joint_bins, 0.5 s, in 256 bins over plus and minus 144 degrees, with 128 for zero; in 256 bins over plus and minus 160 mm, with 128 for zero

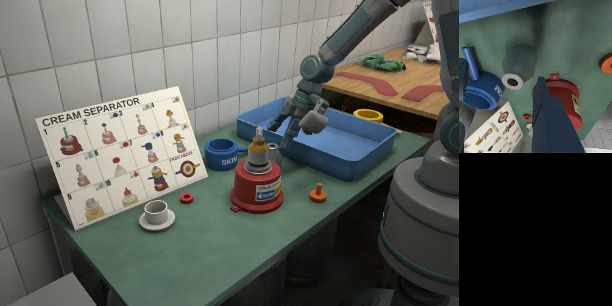R joints -11 15 127 34 26 -72, 480 152 106, 21 29 -93, -81 59 0, 90. Torso joints 103. Base. Camera 36 1102 637, 50 -73 -47, -83 -56 0

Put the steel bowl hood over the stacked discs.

127 134 128 135 123 121 255 128 128 128 128
